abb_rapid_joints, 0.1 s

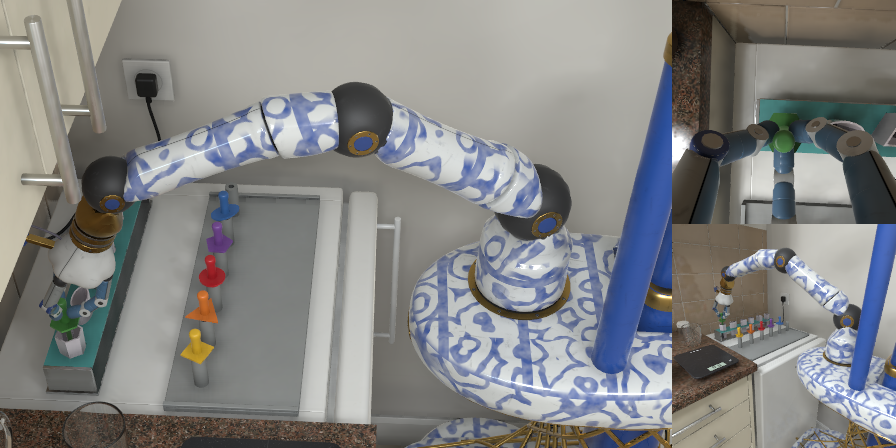R joints -19 47 -7 61 1 49 132, 730 165 997, 41 2 -91, -41 -89 -21, 11, tips 0 -13 146, 12 6 146, -11 6 146. Torso joints 524. Base. Camera 278 1157 2091, 4 -74 -68, -100 -6 0
MoveAbsJ [-19.5,46.8,-7.5,60.8,0.7,49.0,132.4], vmax, fine, tool0;
g_MoveTo 10.6;
Set_thumb [0.0,-13.2,146.4];
Set_index [11.9,6.4,145.9];
Set_middle [-11.4,6.5,146.0];
Set_torso [523.6];
Set_base [0.0,0.0,0.0];

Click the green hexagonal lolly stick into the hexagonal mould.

MoveAbsJ [-19.6,47.4,-7.6,62.6,0.8,46.4,132.4], vmax, fine, tool0;
g_MoveTo 0.0;
Set_thumb [0.0,-5.8,143.1];
Set_index [4.6,0.8,141.9];
Set_middle [-4.4,1.7,142.6];
Set_base [0.0,-0.1,0.0];
